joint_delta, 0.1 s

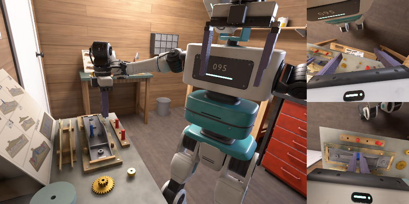R joints 47 65 -29 116 83 -116 64, 383 -360 102, -1 0 -100, 41 91 -1, 11. L joints 142 27 -94 104 140 -97 80, 295 74 337, 0 0 -100, 0 100 0, 128. Torso joints 333. Base. Camera 762 204 422, -73 -58 -36, -64 76 6

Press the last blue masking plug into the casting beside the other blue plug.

R598470383444487534500489 L500500500500501500501500 B500500500
